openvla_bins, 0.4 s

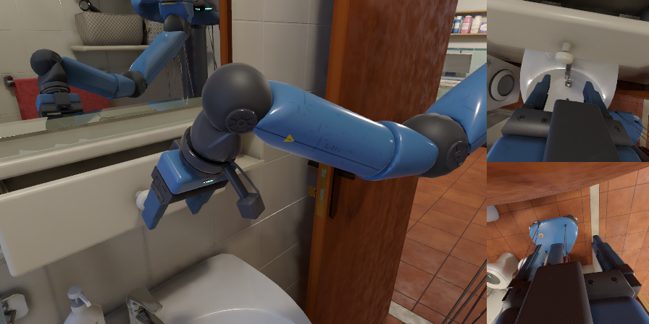R 692 22 1139, 0 93 37, 72 -26 65, 94. L -107 73 476, -45 63 63, 71 -18 68, 66. Camera 1450, 0 -93 -37

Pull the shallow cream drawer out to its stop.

128 128 128 128 128 128 255 118 127 129 128 128 128 165
